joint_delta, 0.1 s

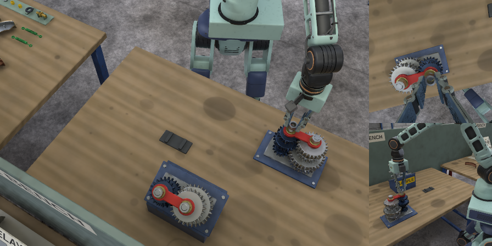R joints -32 29 -19 94 11 58 36, 519 157 201, 0 1 -100, -46 -89 -1, 23. Torso joints 381. Base. Camera 1111 -132 1131, -52 -3 -85, -6 100 0

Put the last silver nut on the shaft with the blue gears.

R501503501503501493499490 B500500500
